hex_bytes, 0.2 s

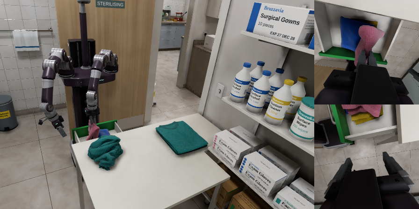R -571 974 1248, 29 94 18, 51 1 -86, 94. L -384 944 1345, 0 100 1, -87 0 -50, 11. Base. Camera 1815, 5 48 87, 99 -10 0

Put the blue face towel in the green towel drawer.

8008008008008008000038007368C1800800800FF0800800800
